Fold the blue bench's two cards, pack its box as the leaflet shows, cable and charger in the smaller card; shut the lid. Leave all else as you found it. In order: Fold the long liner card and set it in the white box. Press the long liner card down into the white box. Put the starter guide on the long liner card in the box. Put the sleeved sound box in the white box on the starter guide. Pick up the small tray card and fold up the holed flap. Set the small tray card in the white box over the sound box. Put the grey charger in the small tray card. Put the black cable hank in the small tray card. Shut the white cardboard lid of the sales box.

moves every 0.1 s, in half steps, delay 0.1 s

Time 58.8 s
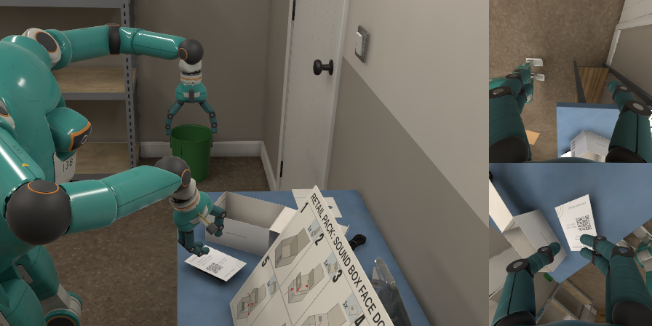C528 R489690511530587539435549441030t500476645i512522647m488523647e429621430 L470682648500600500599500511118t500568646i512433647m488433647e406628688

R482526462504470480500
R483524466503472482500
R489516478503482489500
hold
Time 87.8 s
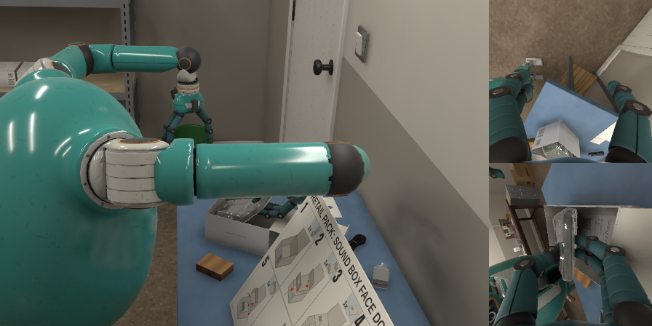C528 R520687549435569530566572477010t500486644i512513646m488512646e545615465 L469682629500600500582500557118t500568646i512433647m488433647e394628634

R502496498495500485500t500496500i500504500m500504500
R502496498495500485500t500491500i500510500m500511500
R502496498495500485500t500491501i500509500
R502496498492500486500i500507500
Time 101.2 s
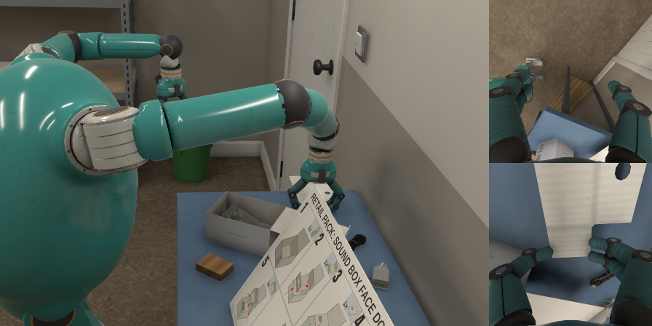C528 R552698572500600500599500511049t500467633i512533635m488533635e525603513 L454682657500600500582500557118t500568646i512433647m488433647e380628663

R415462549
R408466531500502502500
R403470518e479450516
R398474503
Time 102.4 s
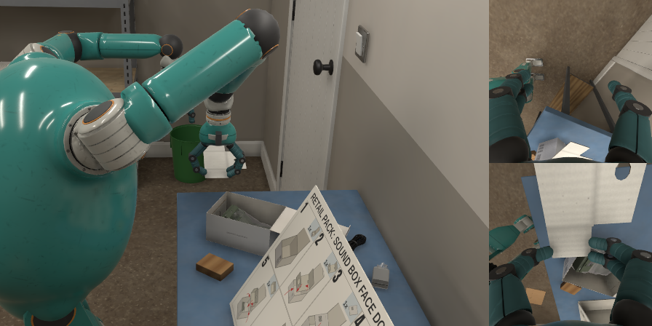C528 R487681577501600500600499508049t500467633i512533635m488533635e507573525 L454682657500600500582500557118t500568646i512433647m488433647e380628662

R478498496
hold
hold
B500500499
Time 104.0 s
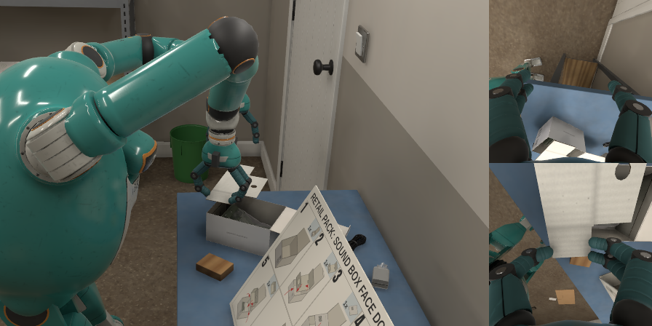C528 R497680541500600500594500465049t500467633i512533635m488533635e497572484 L505682627500600500598500518118t500568646i512433647m488433647e442628662

B500500473
B500500488
hold
hold
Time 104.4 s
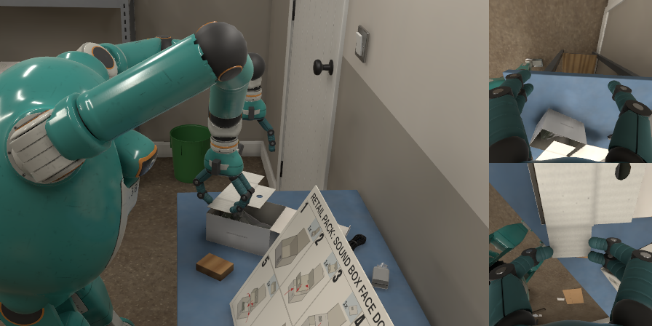C528 R497680535500600500591500459049t500467633i512533635m488533635e494572479 L512682620500600500599500511118t500568646i512433647m488433647e449628660

hold
hold
R500524500 L505498477495506504500t500496500i500503500m500503500
R501548502 L509496455492510507500t500487500i500511500m500512500
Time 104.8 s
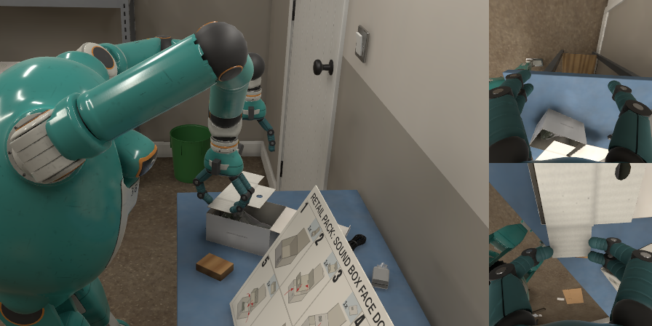C528 R498680536500600500591500459049t500467633i512533635m488533635e495573480 L511682620500600500599500511118t500568646i512433647m488433647e449628660

R501550502 L512496444490512507500i500511500m500512500
R502536499 L512496446488512508500t500491500i500511500m500512500
R500518500 L512496446488512510500t500495500i500511500m500512500
L512496446490512509500t500496500i500511500m500512500
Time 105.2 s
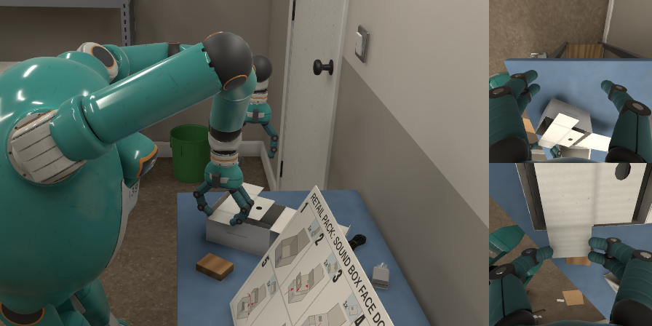C528 R498689536500600500591500459049t500467633i512533635m488533635e497578483 L514681608493599492600507502092t500555646i512445647m488447647e458632654

R500500500 L512496446490514507500t500495500i500511500m500512500
L512496446488512508500t500493500i500511500m500505500
L510496446488512508500t500492500i500505500m500505500
L510496446490512507500t500491500i500505500m500504500
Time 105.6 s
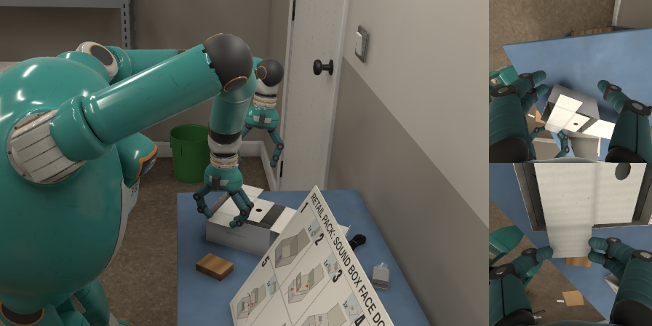C528 R498690536500600500591500459049t500467633i512533635m488533635e497578483 L516680596486598485599513492074t500549646i512459647m488458647e466635647

L510496446490512507500t500491500
L512496446488512508500t500498500i500506500m500505500
L512496446488512508500t500498500i500501500m500501500
L512496446488512508500t500494499i500505499m500505499
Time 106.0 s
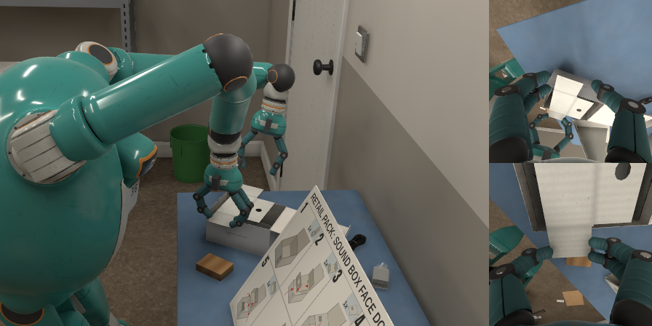C528 R498690536500600500591500459049t500467633i512533635m488533635e497578483 L519679584478595478597518481061t500541646i512463647m488463647e473637639

L512496446490512507500t500498500i500499500m500499500
L512496446490512507500t500499500
L512496446490512507500
L512496444488512508500
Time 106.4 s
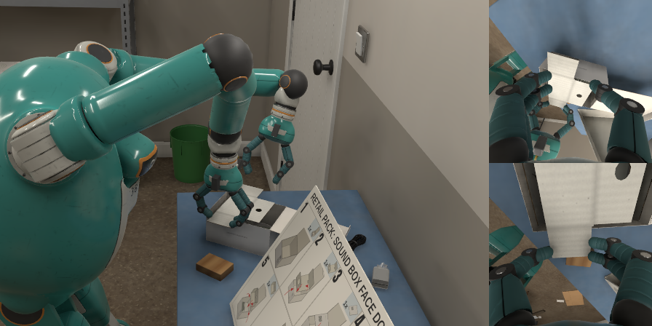C528 R498690536500600500591500459049t500467633i512533635m488533635e497578483 L521678572470592473593522471058t500539646i512463647m488463647e480639630

L512496444488512508500
L511498448490512507500
L507498468493508504500
hold
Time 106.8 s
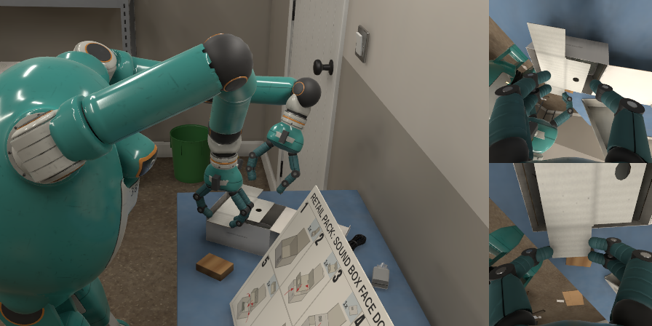C528 R498690536500600500591500459049t500467633i512533635m488533635e497578483 L523678561462587469589525461059t500539646i512463647m488462647e485639621

hold
hold
hold
hold
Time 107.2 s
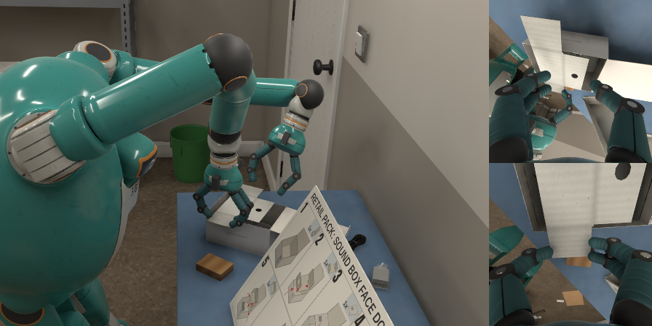C528 R498690536500600500591500459049t500467633i512533635m488533635e497578483 L523677561462587469589524461059t500539646i512463647m488462647e485639621

R499502498 L499518496503500503500
R497504499500498500500 L496536493504500507500
L494544489505498509500
L494542489503498510500
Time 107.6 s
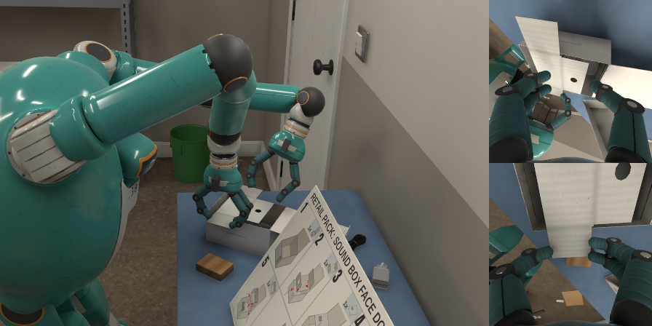C528 R497690536500600500592500460049t500467633i512533635m488533635e497578484 L523683559459586471588529462059t500539646i512463647m488462647e485642618

L494542489503500510500
L491540492505500509500
L484524501e494506506
L474508510499500498500
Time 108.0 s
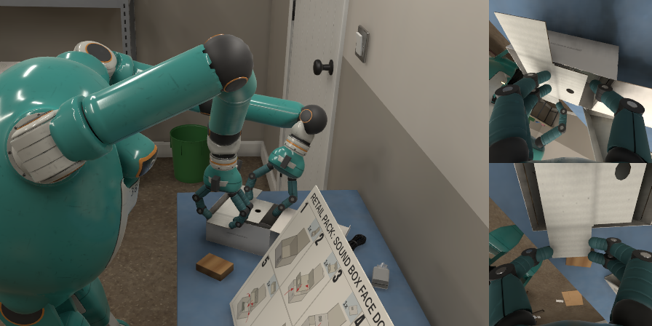C528 R497690536500600500592500460049t500467633i512533635m488533635e497578484 L520690558454584473586535463058t500538646i512463647m488462647e485645616

L471500513496500493500
L471498513493500485500i500499500
L473494513490500476500
L474490512486500469500i500498500
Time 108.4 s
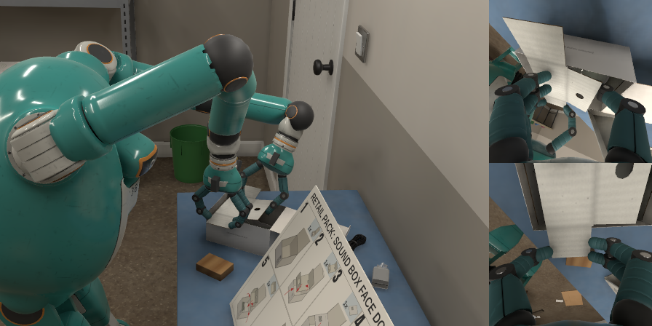C528 R497690536500600500592500461049t500466634i512532635m488532634e497578484 L515689560463588469589524461061t500542646i512464646m488462647e479646626

L473490513485500465500i500497501
L470490512485500465500t500498500i500500501m500501500
L468490512483500466500t500494499i500504500m500504499
L469490514484500469500t500490499i500507499m500507499
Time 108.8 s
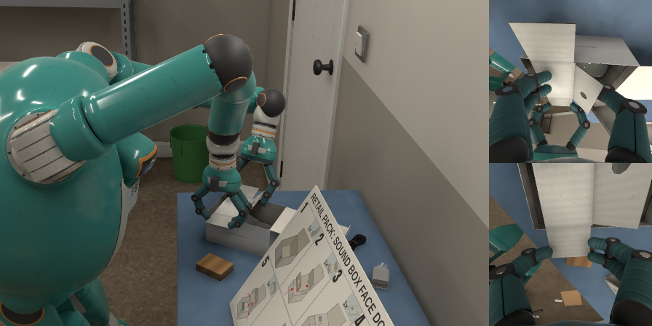C528 R497690536500600500592500462049t500466634i512532635m488532634e497578484 L511687562486590459592496460059t500541645i512466646m488463646e468649639

L471490513t500490499i500505499m500507499
L472488511499500498500t500496500i500501500m500503500
L472488511502500506500t500503501i500492501m500494501
L473490513502500508500t500505501
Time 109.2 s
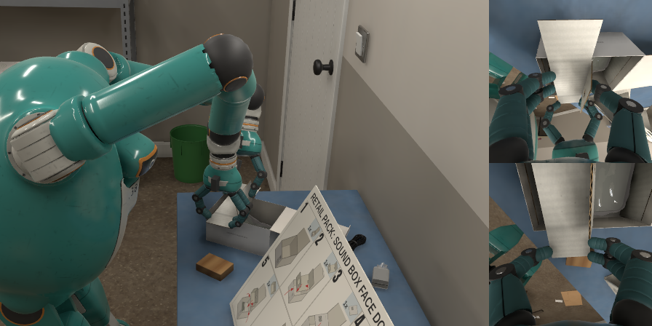C528 R497690536500600500592500461049t500466634i512532635m488532634e497578484 L505684565491589456591490461051t500537645i512469646m488468646e462648645

L476500512502500508500
L480508509505500509500t500502500
L482514508506500511500
R504500499 L485508511504500511500t500499499
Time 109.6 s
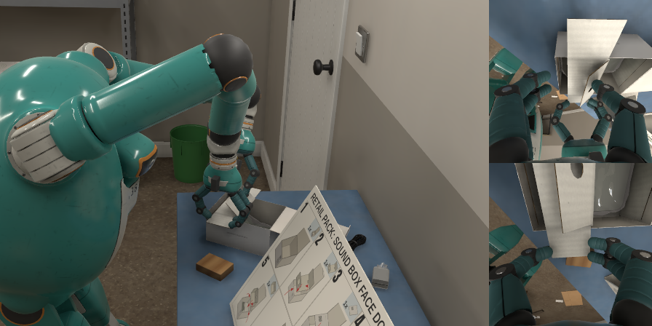C528 R497690536500600500592500461049t500466634i512532635m488532634e497578484 L500685567485590459592497461063t500542646i512462646m488462647e461648646

R522498491 L495482523t500498499
R545496482 L507452536t500497499
R554498477 L514438539502502499500t500497500
R554500477 L516440537t500498500
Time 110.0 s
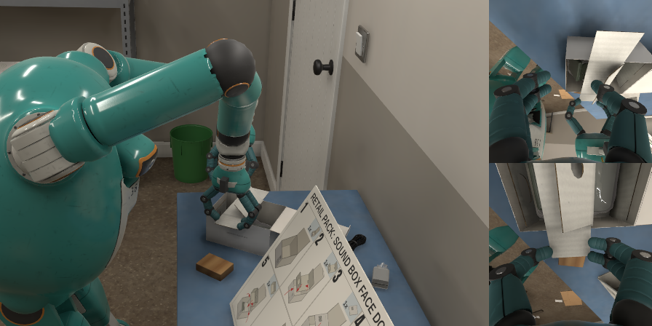C528 R505690532500600500592500460049t500466634i512532635m488532635e499580478 L500677573483590460592500460060t500540645i512462646m488462647e460643649

R556500478e509512474 L510462524
R552502479e505510477
R531502486 L500500500
hold
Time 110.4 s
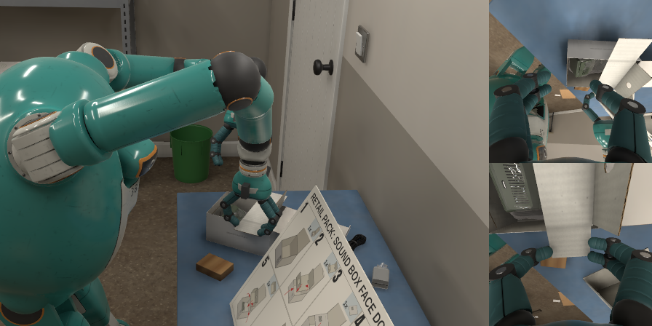C528 R515689528500600500592500460049t500466634i512532635m488532635e500583473 L502672577483590460592500460059t500539645i512462646m488462647e460640650

hold
hold
hold
hold
R501500502
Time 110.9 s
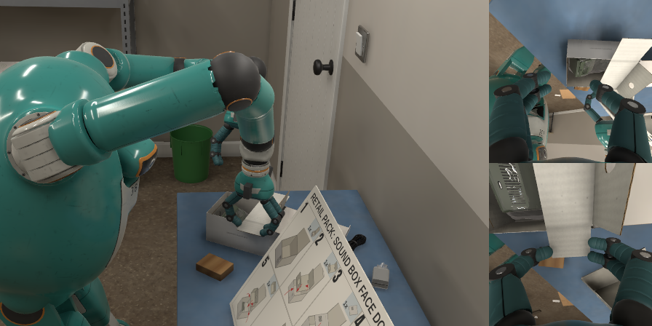C528 R515690528500600500592500460049t500466634i512532635m488532635e500583474 L502673576483590460592500460059t500539645i512462646m488462647e460640650

hold
R499500503
hold
hold
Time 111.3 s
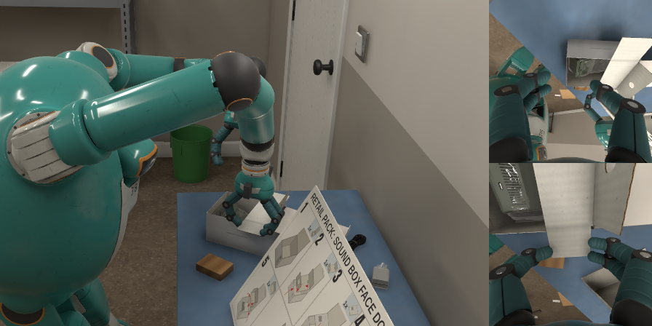C528 R515690528500600500592500460049t500466634i512532635m488532635e500583474 L502673576483590460592500460059t500539645i512462646m488462647e460640650

hold
R501500497502502499500
R501500496
R501500496500502500500
hold
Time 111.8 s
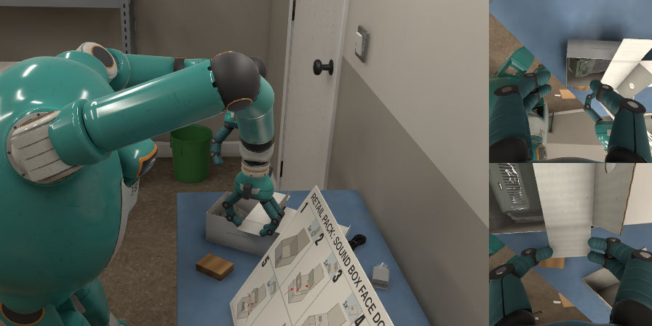C528 R515690528500600500591500459049t500466634i512532635m488532635e500583473 L502673576483590460592500460059t500539645i512462646m488462647e460640650

hold
hold
R498504501
R496506501500502500500t500513495i500492498m500492498
Rt500505498i500497499m500497499
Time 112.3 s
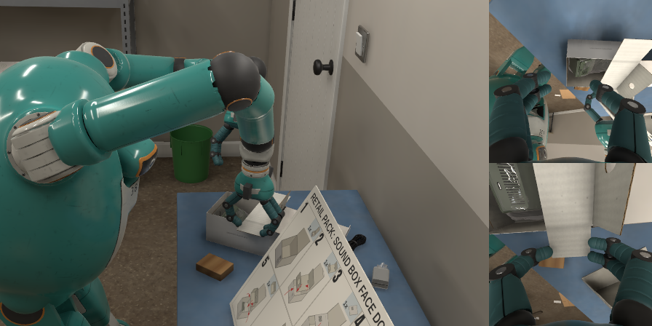C528 R514690528500600500591500459049t500466634i512532635m488532635e500583473 L502673576483590460592500460059t500539645i512462646m488462647e460640650

R500502500500502500500t500499501i500501501m500501501
Rt500498502i500502503m500502503
Rt500496506i500503505m500503505
Rt500494508i500505507m500505507
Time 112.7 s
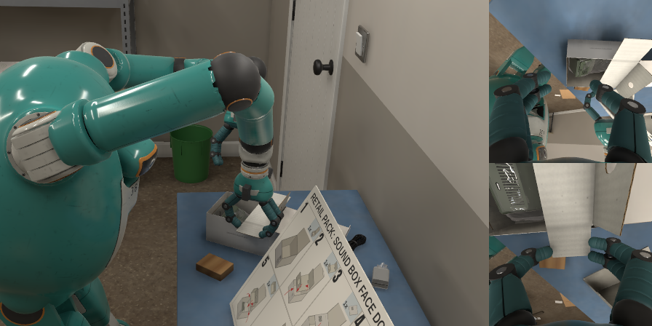C528 R514691528500600500591500458052t500465635i512534637m488534637e500583474 L502673576483590460592500460059t500539645i512462646m488462647e460640650

Rt500495506i500505505m500505505
Ri500504503
Rt500498500m500502501
hold
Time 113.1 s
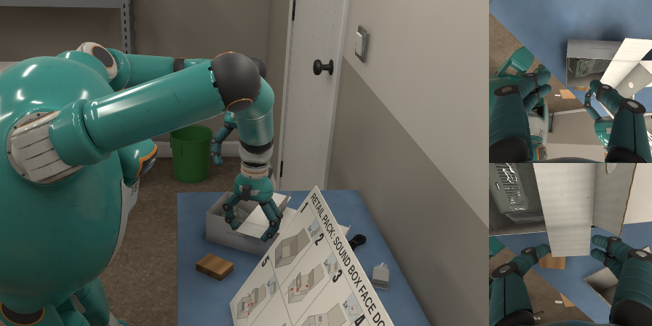C528 R514691528500600500591500458064t500459642i512539642m488540642e500583474 L502673576483590460592500460059t500539645i512462646m488462647e460640650

Ri500501500
R500502500
hold
R500494500
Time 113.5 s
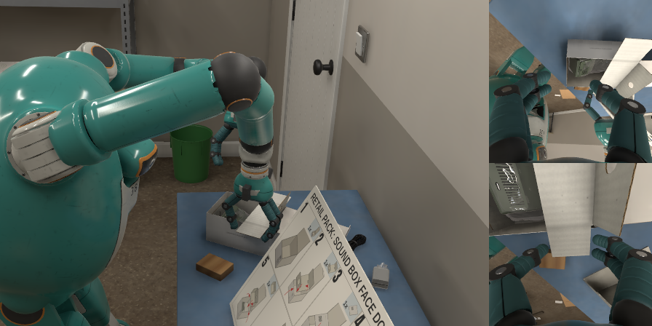C528 R514691528500600500591500458065t500458642i512540643m488540643e500583474 L502673576483590460592500460059t500539645i512462646m488462647e460640650

R500480500
R500460500
R499448498
R500460500
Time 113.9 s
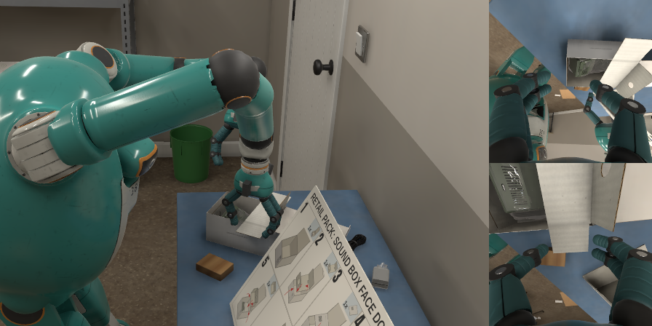C528 R514685528500600500591500458065t500458641i512540643m488540643e498579471 L502673576483590460592500460059t500539645i512462646m488462647e460640650

hold
hold
hold
Rm500501500
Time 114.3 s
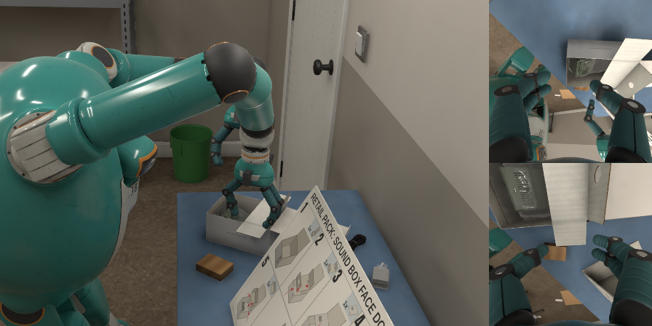C528 R514682528500600500591500458065t500458641i512540643m488540643e498578470 L502673576483590460592500460059t500539645i512462646m488462647e460640650

Rt500495502i500505502m500505502
Rt500484505i500512504m500512504
Rt500476505i500522505m500522505
Rt500476503i500528502m500528502
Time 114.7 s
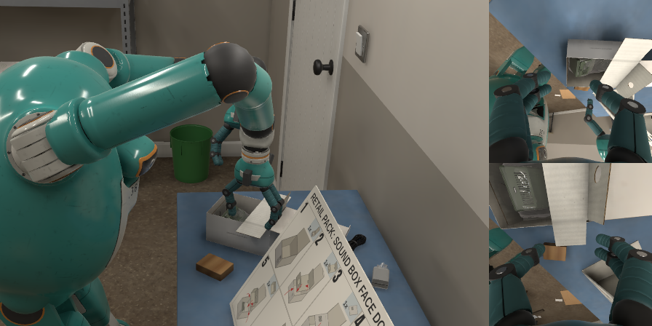C528 R514682528500600500591500458092t500443646i512553647m488553647e498578470 L502673576483590460592500460059t500539645i512462646m488462647e460640650

Rt500484500
hold
Rt500494498
Rt500496499i500501500m500501500
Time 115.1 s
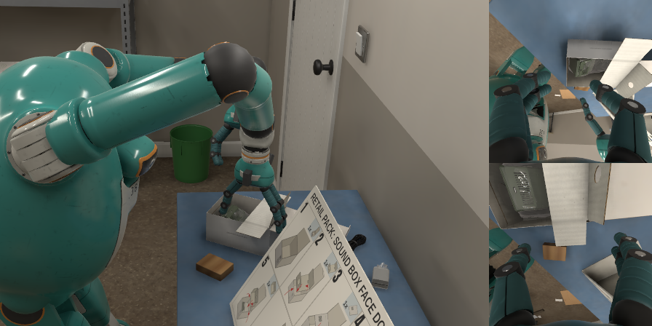C528 R514682528500600500591500458126t500427646i512573647m488574647e498578470 L502673576483590460592500460059t500539645i512462646m488462647e460640650

hold
R500498500500502500500t500505500i500496500m500496500 L496498495
R502492506500510500500t500513500i500488500m500488500 L471490467
R504486513500518500500i500488500m500488500 L444480434
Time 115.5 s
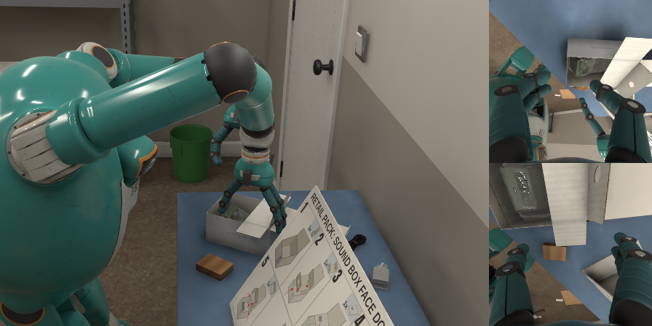C528 R514681528500600500589500455121t500430646i512569647m488569647e498578471 L499672574483590460592500460059t500539645i512462646m488462647e461640650

R505484517500522500500t500510500i500489500m500489500 L432476418
R506484519500524500500t500507500i500489500m500489500 L432476417
R508482518500526500500t500506500i500489500m500489500 L431476419
R507482517500526500500t500505500i500489500m500489500e493488519 L434476424
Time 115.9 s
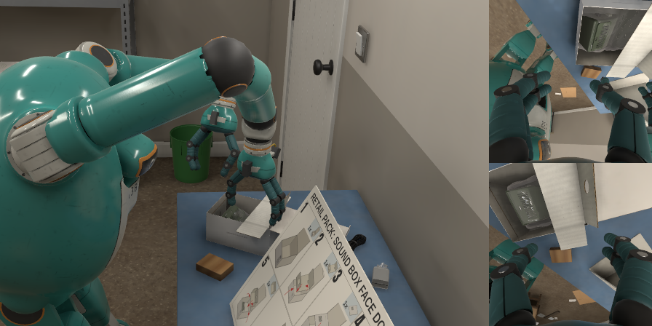C528 R516677532500600500580500440095t500442646i512554647m488554647e497576474 L484666556483590460592500460059t500539645i512462646m488462647e468641643

R507482517500524500500t500506500i500489500m500489500e491486519 L460486454
R505484517498522501500t500507500i500496500m500496500 L486496483
R506482519500524500500t500508500i500496500m500496500
R506484519500524500500t500509500i500497500m500497500
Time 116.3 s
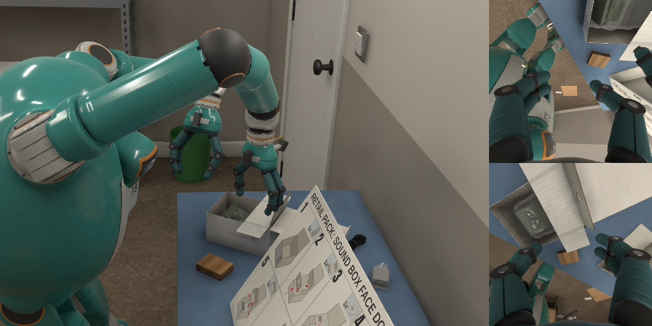C528 R517673536500600500568500426080t500449646i512546647m488546647e496574478 L479665549483590460592500460059t500539645i512462646m488462647e472641639

R507482517500524500500t500499500
R507482517500524500500t500507500i500490499m500490499
R507482517500524500500t500502500i500499500m500499500
R506484519500524500500t500504500i500501500m500501500
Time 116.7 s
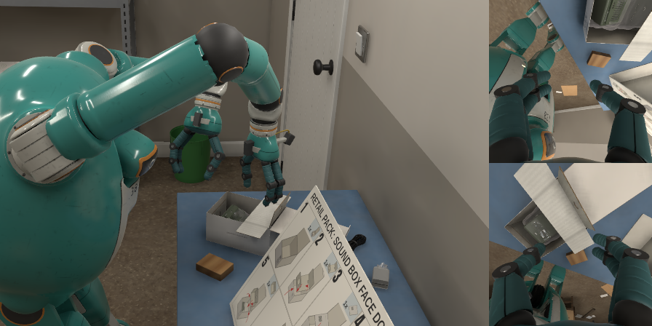C528 R519670540500600500553500415067t500455646i512539646m488539646e494572481 L479665549483590460592500460059t500539645i512462646m488462647e471641639

R506484519500524500500
R505482517500524500500
R507482517500524500500
R507484517500524500500
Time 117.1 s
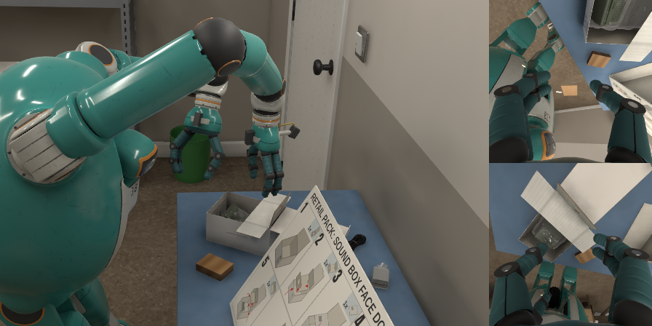C528 R520666544500600500537500407070t500456646i512542647m488543647e493571484 L479665549483590460592500460059t500539645i512462646m488462647e471641640

R505490515500524500500
R505496515500526500500
R504510511498534501500
R505524509500542500500e496504526
